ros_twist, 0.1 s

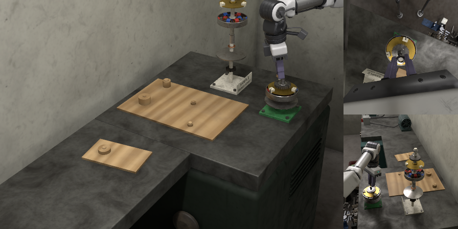R 549 -127 1011, -17 -4 -98, -16 99 -1, 21. Base. Camera 604 1522 1856, 16 -84 -52, -99 -17 -3

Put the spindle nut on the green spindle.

twist: {linear: {x: -0.020, y: -0.005, z: -0.013}, angular: {x: 0.00, y: 0.00, z: 0.00}}
gripper: {position: 0.017}
cmd_vel: {linear: {x: 0.000, y: 0.000}, angular: {z: 0.00}}
